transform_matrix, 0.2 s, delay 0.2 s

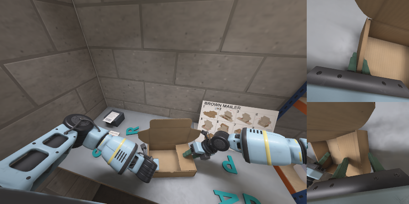R 413 -162 70, 6 47 -88, 20 -87 -45, 60. L 375 72 24, 51 7 -86, 14 -99 1, 9. Base. Camera 95 10 660, 81 9 -58, 11 -99 0
right matrix: 0.978 0.197 0.062 0.413 0.145 -0.869 0.473 -0.162 0.147 -0.454 -0.879 0.070; gripper: 0.060
left matrix: 0.848 0.144 0.511 0.375 0.128 -0.990 0.067 0.072 0.515 0.009 -0.857 0.024; gripper: 0.009
base: 0.000 0.000 0.000

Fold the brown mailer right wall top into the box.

right matrix: 0.957 0.225 0.185 0.412 0.143 -0.916 0.375 -0.159 0.254 -0.332 -0.908 0.064; gripper: 0.053
left matrix: 0.835 0.148 0.530 0.376 0.134 -0.989 0.064 0.071 0.534 0.018 -0.846 0.021; gripper: 0.000
